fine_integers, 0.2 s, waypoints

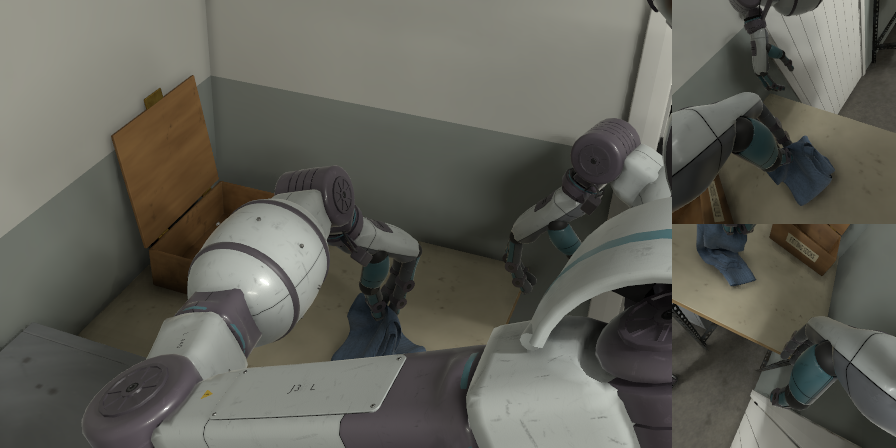R 326 -509 862, -30 -2 -95, 95 5 -30, 59, tips 21 18 153, 30 98 154, 6 98 155. L 498 -263 909, 0 -1 -100, 36 93 -1, 0, tips 22 -44 154, 30 -64 155, 4 -64 155. Base. Camera 8 703 1772, 43 -71 -55, -85 -52 1
32569,-50862,86224,-20048,-21182,3303,5942,2142,1807,15331,2964,9791,15433,592,9787,15488,49839,-26274,90871,5820,30815,-97,0,2165,-4398,15403,3033,-6443,15518,409,-6358,15498,0,0,0

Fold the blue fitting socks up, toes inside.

32600,-50890,86243,-20051,-21184,3290,5949,2155,1786,15357,2967,9796,15430,594,9745,15487,48900,-28035,88871,6775,30702,-156,0,2522,-7957,13819,2839,-4145,14425,662,-5069,14801,6,1,1
